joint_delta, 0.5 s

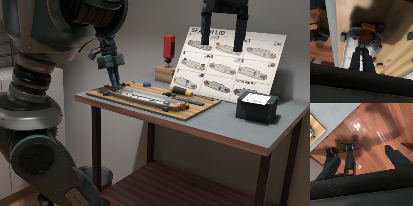R joints -11 119 22 120 -61 83 -143, 347 -332 289, 0 0 -100, 0 -100 0, 110. L joints 83 75 -111 132 -109 55 -6, 323 234 51, 12 -25 -96, 91 41 0, 8. Torso joints 397. Base. Camera -222 -956 384, 50 81 -30, 86 -51 4

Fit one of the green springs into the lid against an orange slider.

L490496496492490490500501 B500500500
